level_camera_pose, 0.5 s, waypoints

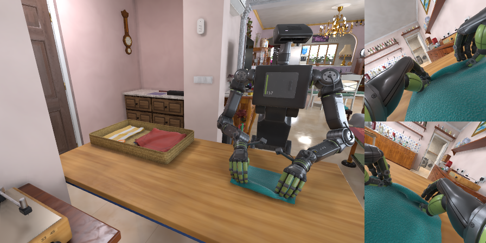R 258 470 647, -1 84 -54, -43 -49 -76, 14, tips 15 33 124, 21 63 125, 4 62 125, -12 57 122, -27 59 109. L 366 471 576, -59 71 -38, 43 67 60, 0, tips 16 -40 124, 22 -48 125, 4 -51 126, -12 -47 122, -27 -49 110. Base. Camera 1295, 0 31 95, 100 1 0
R565618412499584446457451424014t500500500i500500500m500500500r500500500l500500500 L592618394441571462543567560000t500500500i500500500m500500500r500500500l500500500 B500500500

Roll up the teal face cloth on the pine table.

Rm499501500l500501500 L591617394441571462543567561010t499512500i500485502m500485500r499483502l497481501
